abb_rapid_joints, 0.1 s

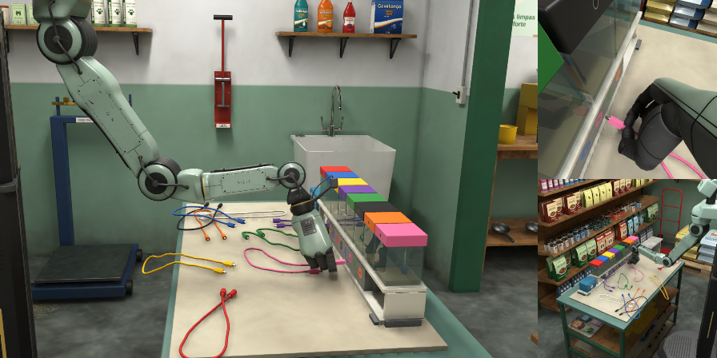R joints 23 27 73 -15 -79 96, 684 -290 37, 48 21 -85, -29 -88 -38, 0, tips 21 46 129, 26 63 131, 8 55 73, -14 52 65. Torso joints 746. Base. Camera 31 -1440 595, 37 90 -24, 93 -37 2
MoveAbsJ [23.3,26.8,72.5,-14.7,-79.4,96.4], vmax, fine, tool0;
g_MoveTo 0.0;
Set_thumb [21.4,46.4,128.9];
Set_index [25.5,63.5,131.2];
Set_middle [8.2,55.1,73.1];
Set_ring [-13.6,52.4,65.4];
Set_torso [745.8];
Set_base [0.0,0.0,0.0];

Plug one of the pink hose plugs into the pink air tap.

MoveAbsJ [22.7,26.7,73.1,-15.0,-80.0,96.9], vmax, fine, tool0;
Set_thumb [24.4,60.6,121.2];
Set_index [28.3,49.4,122.8];
Set_middle [8.2,54.4,73.9];
Set_ring [-13.6,52.4,66.6];
Set_base [0.2,0.0,0.0];
